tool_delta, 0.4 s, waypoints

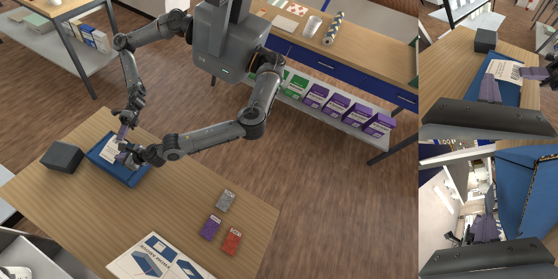R -309 812 500, -18 11 -98, 2 99 11, 0. L -281 782 386, -79 58 21, 26 0 97, 0. Base. Camera 944, 10 84 54, 99 -12 0

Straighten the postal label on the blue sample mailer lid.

R494512502500498500499 L506506517500500500501 B500500500
